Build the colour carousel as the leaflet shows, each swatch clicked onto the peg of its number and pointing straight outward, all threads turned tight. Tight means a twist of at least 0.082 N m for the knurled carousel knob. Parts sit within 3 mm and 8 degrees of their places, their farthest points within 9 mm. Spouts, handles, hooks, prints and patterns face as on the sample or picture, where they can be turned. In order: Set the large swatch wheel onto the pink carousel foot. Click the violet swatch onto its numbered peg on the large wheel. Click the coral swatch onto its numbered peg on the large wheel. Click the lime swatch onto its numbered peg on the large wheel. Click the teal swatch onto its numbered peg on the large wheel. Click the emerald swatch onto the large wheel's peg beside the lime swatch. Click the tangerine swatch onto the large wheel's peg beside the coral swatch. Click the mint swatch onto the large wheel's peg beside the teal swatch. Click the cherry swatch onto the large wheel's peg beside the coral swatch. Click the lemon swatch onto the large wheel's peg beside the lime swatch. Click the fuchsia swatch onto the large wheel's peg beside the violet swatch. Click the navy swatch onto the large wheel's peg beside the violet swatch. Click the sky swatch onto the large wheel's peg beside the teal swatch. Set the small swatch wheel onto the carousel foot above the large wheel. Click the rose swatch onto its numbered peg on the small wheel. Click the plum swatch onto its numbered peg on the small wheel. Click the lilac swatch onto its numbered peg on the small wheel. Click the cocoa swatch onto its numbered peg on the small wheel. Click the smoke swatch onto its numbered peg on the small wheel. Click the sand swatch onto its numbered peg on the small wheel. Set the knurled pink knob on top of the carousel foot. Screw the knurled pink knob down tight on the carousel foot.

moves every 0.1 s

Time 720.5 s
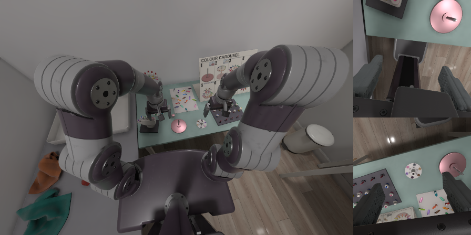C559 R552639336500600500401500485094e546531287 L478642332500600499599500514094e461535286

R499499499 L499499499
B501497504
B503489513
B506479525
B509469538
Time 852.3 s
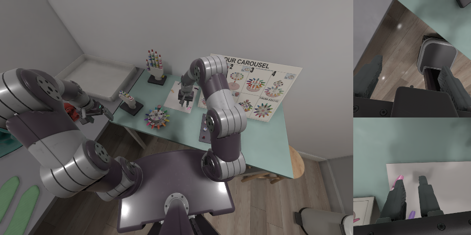C560 R517673375500600500403500525024e529562330 L399642328500600500599500514094e431541284

R531513513500549499500
R529514512500546500500
R522513509501534500500
R513510505501520500500
R506506502500509500500
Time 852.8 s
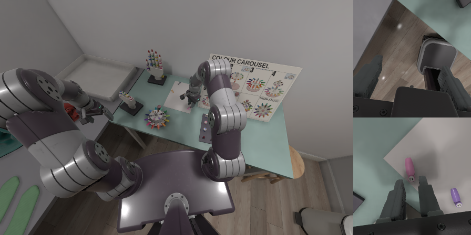C560 R528680380499600500437500578024e535568335 L399642328500600500599500514094e431541283

R501501500
R500499499501500499500
hold
R500499499500500500500
hold
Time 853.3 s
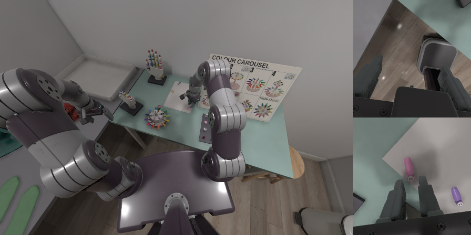C560 R528680381500600500438500578024e535569335 L399642328500600500599500514094e431541284

hold
R501503499
R500507498
R500509498
R500508499
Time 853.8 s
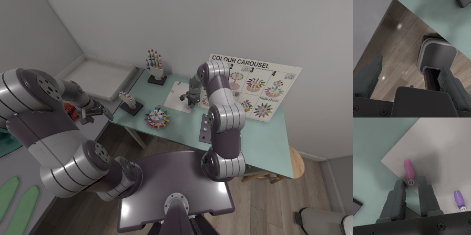C560 R528683380500600500438500578024e535571336 L399642328500600500599500514094e431541284

hold
R501501499
R501500499500500500476
hold
R500499499
hold
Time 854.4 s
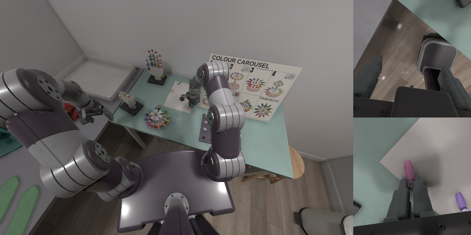C560 R528684380500600500438500578011e535572337 L399642328500600500599500514094e431541284

hold
hold
R501491499
R499483498
R492482494500498500500
R482485489500495500500
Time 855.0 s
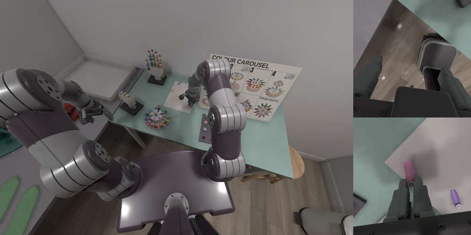C560 R525678379500600500436500577011e534568334 L399642328500600500599500514094e431541284

R468482482500492500500
R457478476500489500500
R452475473500488500500
R451474472499488501500
R452474472499487501500
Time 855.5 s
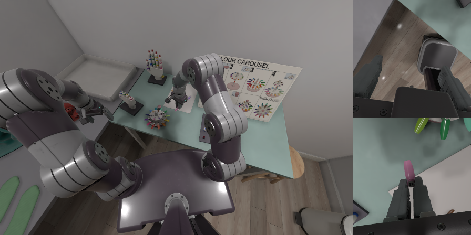C559 R502666366500600501421500562011e523558324 L399642328500600500599500514094e431541284

R452474473499487501500
R452474473499488501500
R452474473499488501500
R452474473499487501500
R453474473499487500500
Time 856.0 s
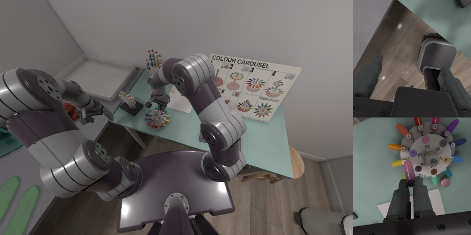C559 R476653352500600500409500542011e512551311 L399642328500600500599500514094e431541284

R459478477500490500500
R469486483500493501500
R484502490499495501500
R495517496
R500530500
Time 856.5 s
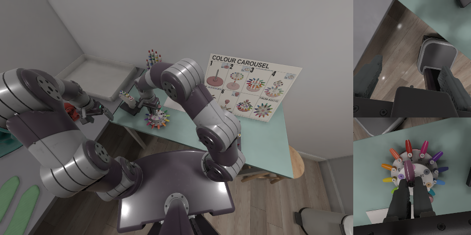C559 R465653346500600500405501532011e506552308 L400642328500600500599500514094e431541284

R500535500
R501527499
R501516499
R501506499
hold
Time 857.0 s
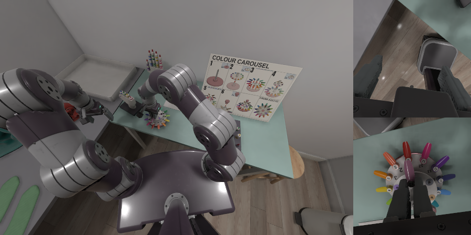C559 R465664346500600500405500533011e502558311 L400642328500600500599500514094e431541284

hold
hold
R501502500
R501506500500499500500
R502507500
R502506499
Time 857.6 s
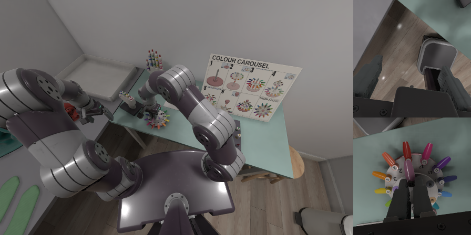C559 R465666346500600500405500532011e501559312 L400642328500600500599500514094e431541284

R501505499
R501505499
R501503499
R501502499
R501502499
hold
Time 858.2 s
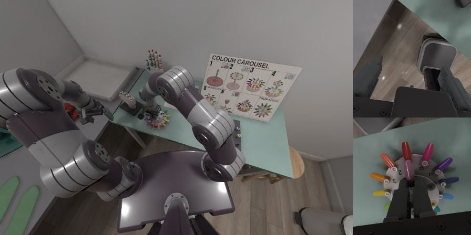C559 R465668346500600500405500532011e501561313 L399642328500600500599500514094e431541284

hold
R501501499
R501499499500499500510
R501499499500499500508
R501499499500500501500
hold
